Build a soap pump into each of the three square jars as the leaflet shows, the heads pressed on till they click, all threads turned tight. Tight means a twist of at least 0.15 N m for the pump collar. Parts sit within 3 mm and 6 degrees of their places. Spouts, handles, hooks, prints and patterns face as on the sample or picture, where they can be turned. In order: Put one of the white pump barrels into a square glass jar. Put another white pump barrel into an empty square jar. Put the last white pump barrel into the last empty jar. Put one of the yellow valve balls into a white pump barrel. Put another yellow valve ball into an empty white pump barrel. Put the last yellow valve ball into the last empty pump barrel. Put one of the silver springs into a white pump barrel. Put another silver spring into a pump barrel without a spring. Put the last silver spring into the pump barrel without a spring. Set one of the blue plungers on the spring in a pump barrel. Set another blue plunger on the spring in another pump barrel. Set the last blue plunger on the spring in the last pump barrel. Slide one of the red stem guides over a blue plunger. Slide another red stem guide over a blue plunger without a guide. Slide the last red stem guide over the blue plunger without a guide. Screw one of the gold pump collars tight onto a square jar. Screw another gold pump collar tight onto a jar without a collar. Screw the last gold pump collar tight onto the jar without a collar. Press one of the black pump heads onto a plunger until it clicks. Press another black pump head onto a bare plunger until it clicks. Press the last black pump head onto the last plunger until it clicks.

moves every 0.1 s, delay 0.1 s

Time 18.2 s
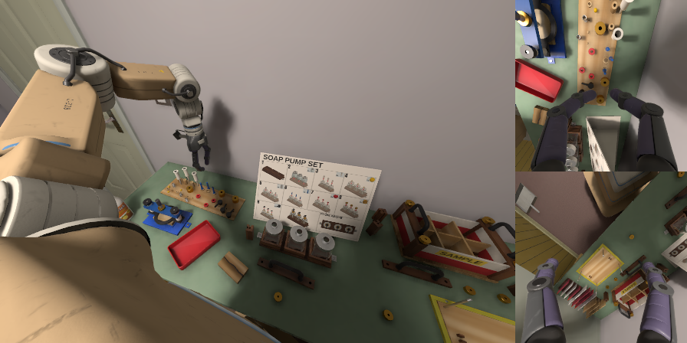C542 R602565232500600500462500593126t500426646i500574647e611491178 L448608380500600500520500598024t500522646i500482645e418521338 E538542

L482509511500486500500
L483509511501487500500e503513504
L483510511501488501500
L482510510501489501500
L483510510501490500500
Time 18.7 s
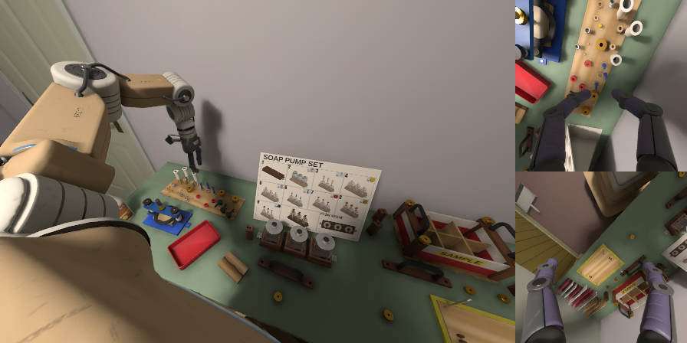C542 R602565232500600500462500593126t500426646i500574647e611491178 L438614386500600500496500600030t500524646i500477647e418527339 E538542

L484511510501491500500
L484512510500493500500
L488511508500496500500e511514506
L491510505
L496505501501499500500
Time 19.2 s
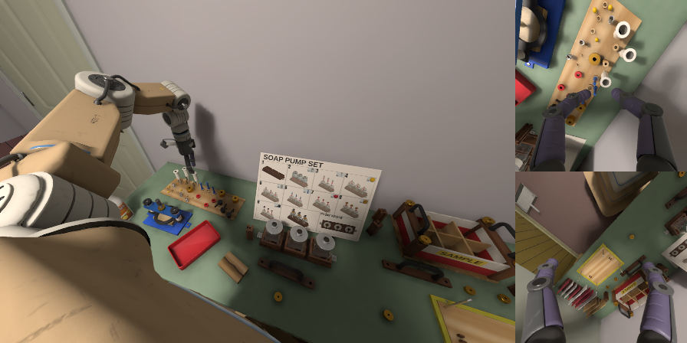C542 R602565232500600500462500593126t500426646i500574647e611491178 L430621392500600499481501598030t500524646i500477647e422532341 E538542

hold
hold
hold
hold
hold
R500498498
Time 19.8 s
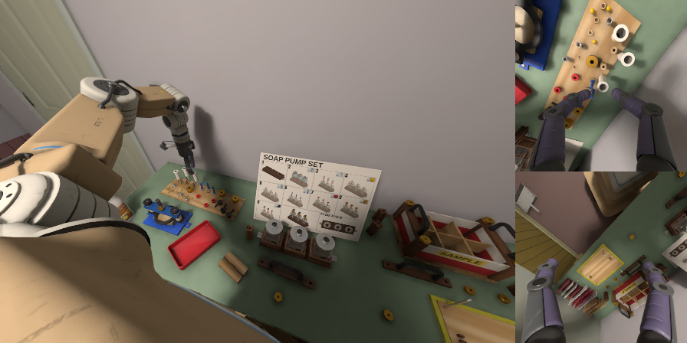C542 R602565232500600500462500593126t500426646i500574647e611491178 L429623392500600500481500598030t500524646i500477647e422534341 E538542

R500498497
hold
hold
hold
L500503500
L500509500500500501500
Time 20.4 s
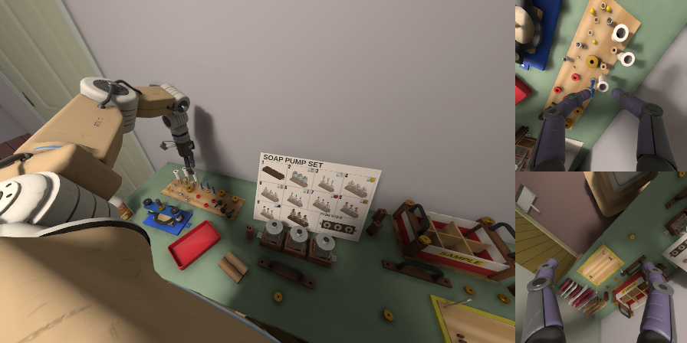C542 R602565232500600500462500593126t500426646i500574647e611491178 L429623393500600500481500598030t500524646i500477647e422534341 E538542

L500515500
L500517499500500500500
L500514499
L500509499
hold
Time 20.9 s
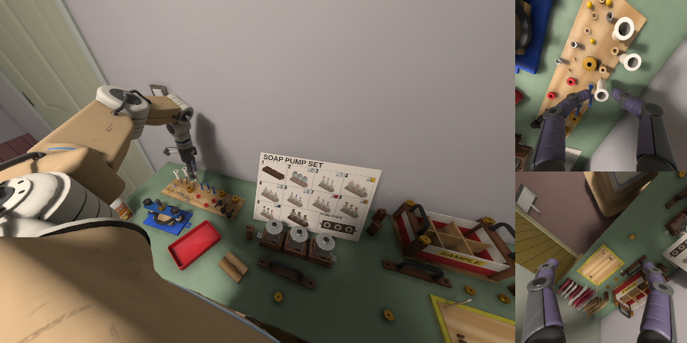C542 R602565232500600500462500593126t500426646i500574647e611491178 L429631393500600500481500598030t500524646i500477647e425539342 E538542

hold
L500498498
Lt500494500i500505500
hold
Lt500494500i500505500
Lt500494500i500505500
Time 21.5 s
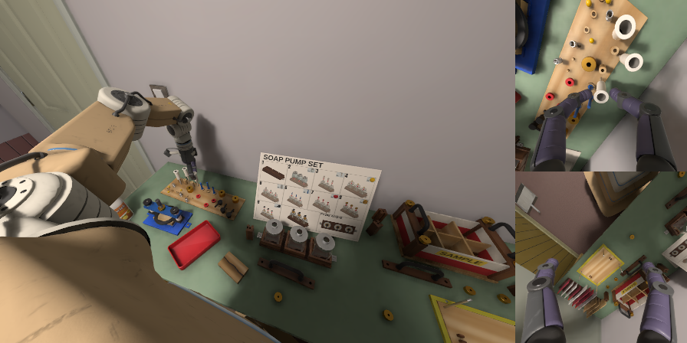C542 R602565232500600500462500593126t500426646i500574647e611491178 L429632393500600500481500598023t500520646i500480647e425539343 E538542

Lt500494500i500505500
Lt500494500i500505500
Lt500498499i500502499
Lt500496498i500508497
Lt500492496i500513494
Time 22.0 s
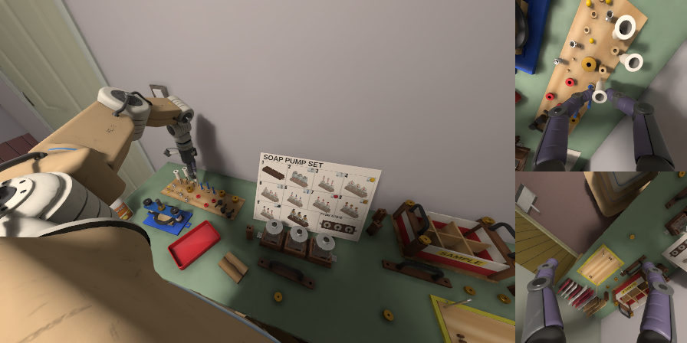C542 R602565232500600500462500593126t500426646i500574647e611491178 L429631393500600500481500598013t500514647i500483647e425539343 E538542

Lt500490496i500515494
hold
hold
L500491498
L501483497
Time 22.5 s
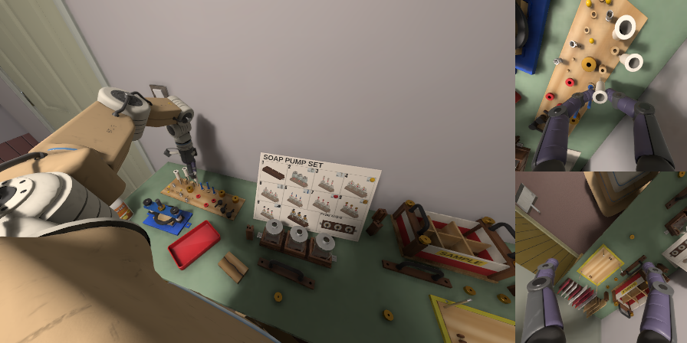C542 R602565232500600500462500593126t500426646i500574647e611491178 L429631393500600500481500598011t500513646i500485646e424539342 E538542

L504469495500501500500
L510459491500503500500
L521458482500508500500
L531465473500514500500
L540475467499519500500
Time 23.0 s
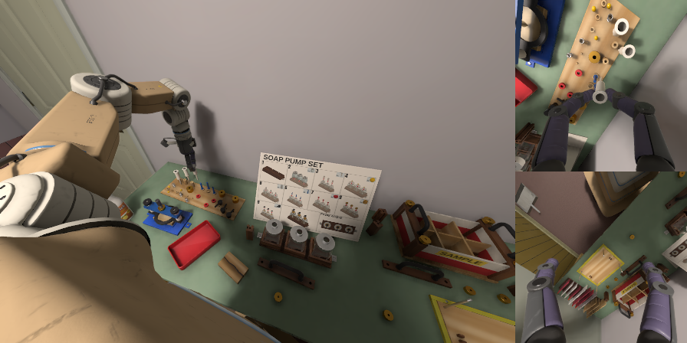C542 R602565232500600500462500593126t500426646i500574647e611491178 L433617390500600500486500599011t500513646i500485646e419531340 E538542

L543486464499522500500
L546493461499526500500
L546494462499528500500e509489502
L546494461499530500500e517484504
L546494461499532500500e521484505
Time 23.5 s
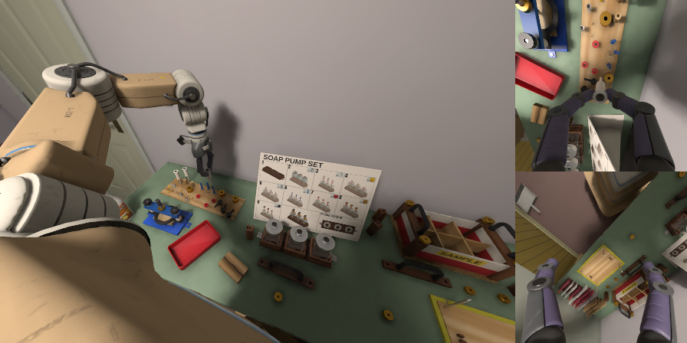C542 R602565232500600500462500593126t500426646i500574647e611491178 L455609372499600501527499596011t500513646i500485646e417526338 E538542

L546494461499532499500
L546495461498532499500
L546495461498532500500
L546495461499532500500
L546494462499529499500
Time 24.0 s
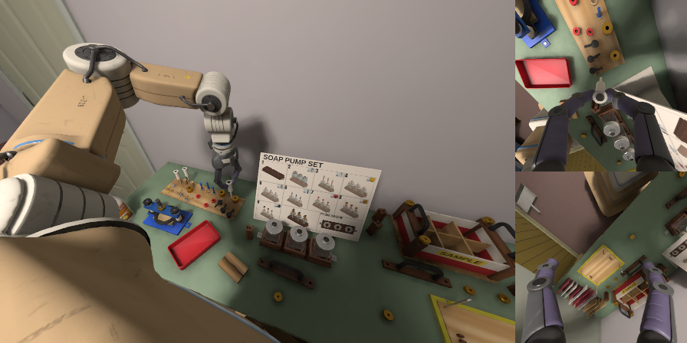C542 R602565232500600500462500593126t500426646i500574647e611491178 L479607353499600501575500566011t500513646i500485646e430519341 E538542

L545494462499527499500
L545494462499525500500e547489498
L544495463499522500500e548489494
L542494465499518499500
L537495469499512499500
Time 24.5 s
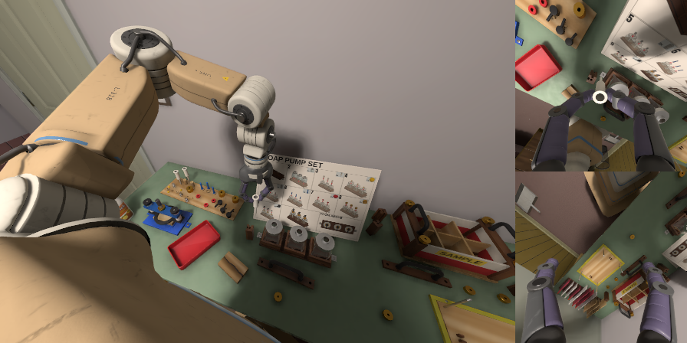C542 R602565232500600500462500593126t500426646i500574647e610491178 L504604332499600501598501521011t500513646i500485646e458513340 E538542

L527496477500506499500
L516497486500502499500
L507498493
hold
hold
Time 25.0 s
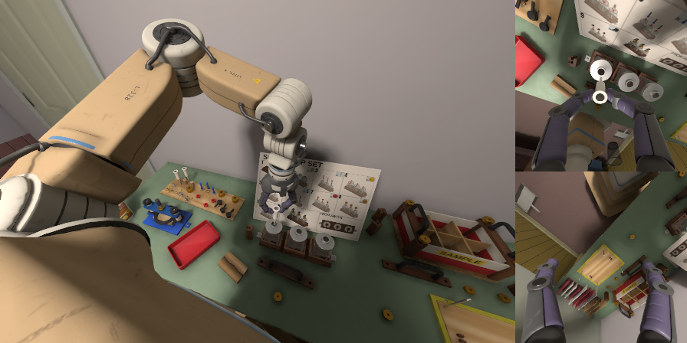C542 R602565232500600500462500593126t500426646i500574647e610491178 L515603324500600500599500513011t500513646i500485646e467512338 E538542

hold
hold
hold
L497499501
hold
hold
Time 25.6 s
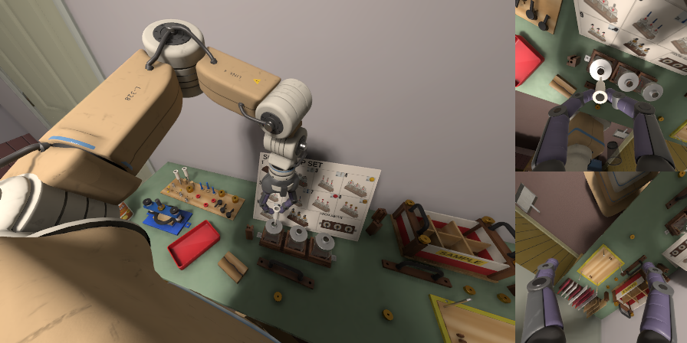C542 R602565232500600500462500593126t500426646i500574647e610491178 L514603324500600500599500513011t500513646i500485646e466512338 E538542

hold
L499500502
L499501503500500501500
L499502505
L500503505
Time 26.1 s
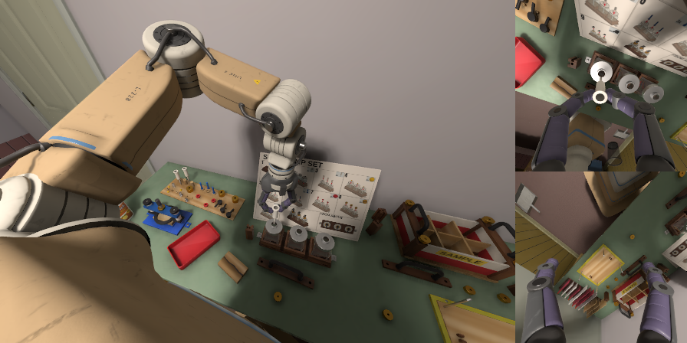C542 R602565232500600500462500593126t500426646i500574647e610491178 L514603325499600500599501513011t500513646i500485646e466513338 E538542

L499509503
L499516501
L499523500
L499528500
L499530499
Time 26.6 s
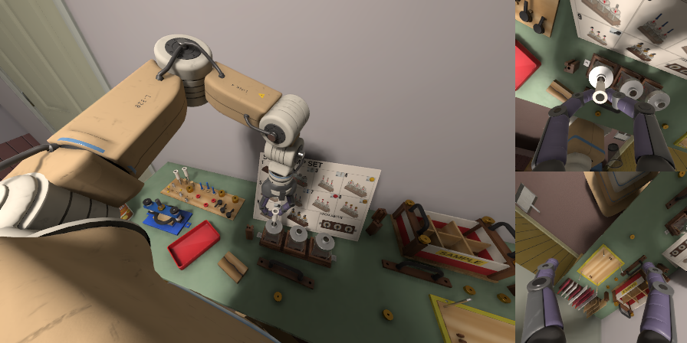C542 R602565232500600500462500593126t500426646i500574647e610491178 L514614327499600500599501513011t500513646i500485646e469520339 E538542

L499528499
L498520499
L498513500
L499505500
hold
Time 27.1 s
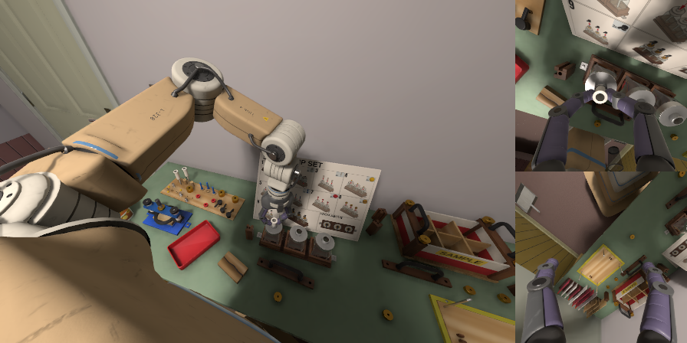C542 R602565232500600500462500593126t500426646i500574647e610491178 L514623327499600500599501513011t500513646i500485646e470526340 E538542

hold
hold
Lt500495498i500507498
Lt500501500i500501500
Lt500502500i500498500
Lt500504500i500496500
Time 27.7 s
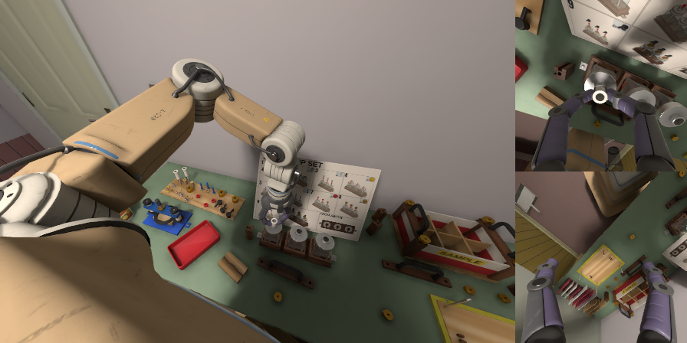C542 R602565232500600500462500593126t500426646i500574647e610491178 L514623327499600500599501513013t500514646i500484647e470526340 E538542

Lt500510500i500491500
hold
Lt500506500i500496500
hold
L498496500e502495498
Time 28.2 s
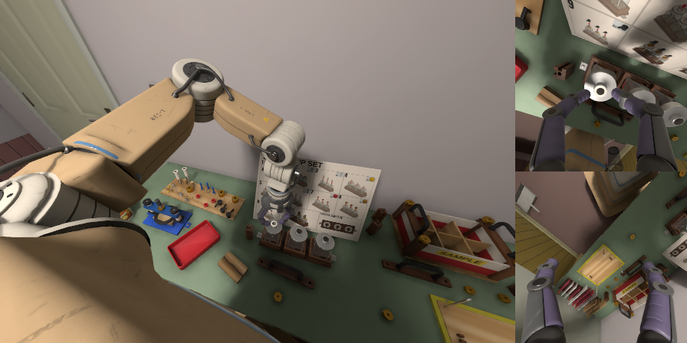C542 R602565232500600500462500593126t500426646i500574647e610491178 L514623327499600500599501513031t500524646i500476647e470526340 E538542

L497491501
L490488506500498500500
L477489516501493500500
L465493525501486500500
L457496530501479499500
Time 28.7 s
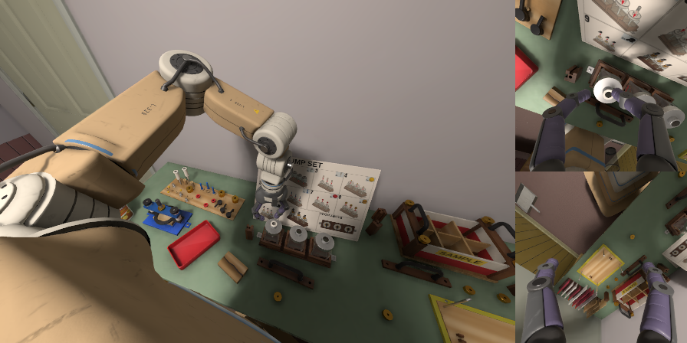C542 R602565232500600500462500593126t500426646i500574647e610491178 L508620331499600501598500520031t500524646i500476647e465523341 E538542

L454499532501474499500
L455499532502470498500
L455499533502467498500
L455499532502464498500e453505497
L455500532502462497500e455506494
